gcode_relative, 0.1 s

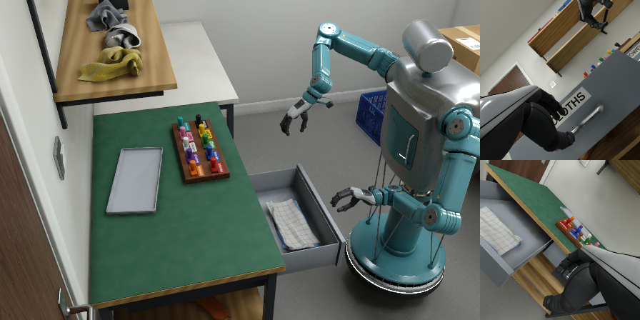R 513 -200 879, 0 0 -100, 100 9 0, 50, tips 15 15 124, 21 79 126, 4 80 125. L 435 110 720, 81 -2 -58, -58 2 -81, 36, tips 15 -21 124, 21 -72 126, 4 -72 125. Base. Camera 1112 1230 1901, -20 -77 -61, -97 24 1

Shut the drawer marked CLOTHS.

T1 G91 G1 X-0.3 Y-2.0 Z1.0 A0.0 B0.0 C0.0 S49.8
T2 G91 G1 X3.6 Y0.2 Z-3.8 A-0.4 B-0.5 C0.2 S35.8
